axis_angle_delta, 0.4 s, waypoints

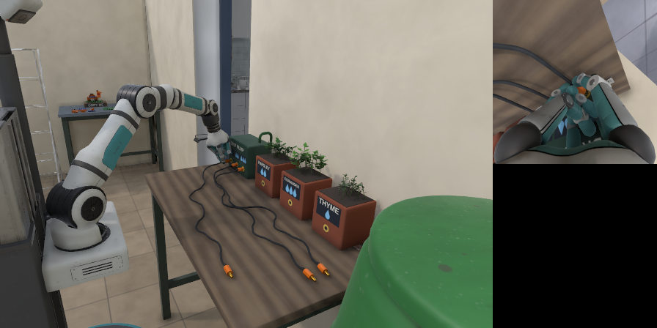R 666 376 850, 29 -1 -96, 96 -4 29, 22, tips 0 31 90, 9 -6 147, -8 -14 107, 2 -9 124, -10 -6 147. Base. Camera 95 -908 1338, 45 83 -34, 88 -47 2

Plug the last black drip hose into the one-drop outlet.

position: 2.1 0.0 0.7; rotation: -0.03 -0.99 0.14 14.5; gripper: 3.0; thumb: 0.0 -0.3 1.1; index: -1.1 0.5 -0.7; middle: -0.5 -0.3 -1.4; ring: 1.0 -0.7 -1.7; little: 1.1 0.5 -0.6
base: 0.0 0.0 0.0
